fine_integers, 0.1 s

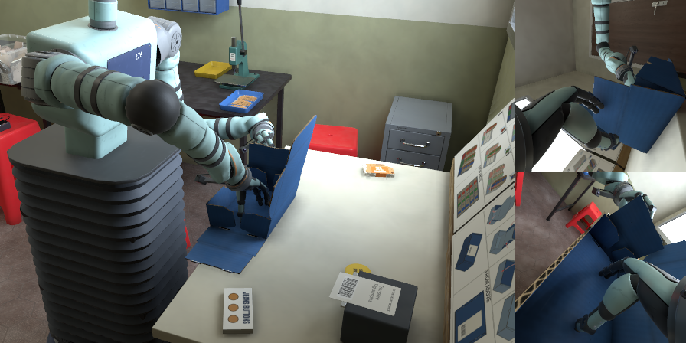R 438 -15 793, 16 0 -99, 20 98 3, 81, tips 12 -9 102, 18 82 106, 3 90 105. L 431 149 867, 65 -62 -44, 2 59 -81, 51, tips 13 -7 104, 18 -70 105, 3 -71 105. Base. Camera 802 -1000 1462, -30 83 -47, 94 35 2
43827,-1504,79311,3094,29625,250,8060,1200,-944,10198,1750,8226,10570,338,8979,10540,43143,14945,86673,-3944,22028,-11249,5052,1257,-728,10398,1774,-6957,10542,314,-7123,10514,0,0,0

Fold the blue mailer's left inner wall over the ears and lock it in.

43743,-1676,77964,3083,29685,92,6778,1704,-698,10216,2050,7445,10758,331,8957,10544,44626,12088,86844,-3620,22346,-10405,5066,1243,-758,10398,1835,-7136,10544,314,-7113,10513,-11,-16,-4
